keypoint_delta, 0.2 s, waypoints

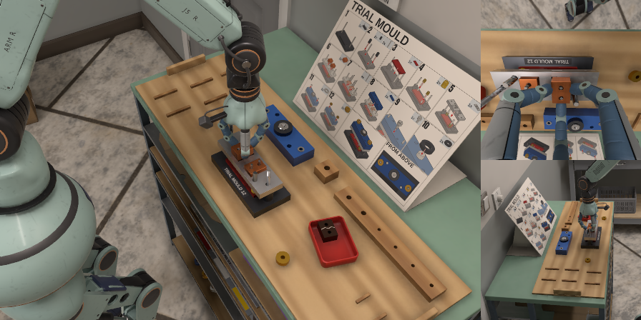R -5 752 698, -1 100 -1, -2 1 100, 28, tips 0 -23 146, 21 11 145, -16 10 145. Base. Camera 848, -1 75 66, 100 2 0

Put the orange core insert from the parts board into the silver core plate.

R501503498500500515501500485t501518491i482481487m509493495 B500499500
